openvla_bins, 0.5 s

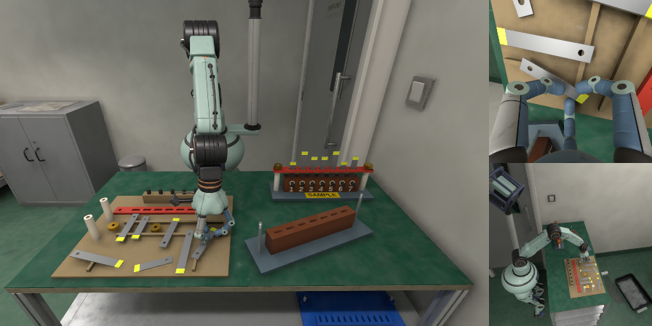R -96 203 628, -5 94 35, 35 -31 89, 20, tips 0 -17 131, 16 8 132, -17 8 132. Base. Camera 493, 0 -88 -47

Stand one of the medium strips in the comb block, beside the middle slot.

127 118 119 128 128 128 10 128 128 128 128 128 128 128 128 128 128 128 128
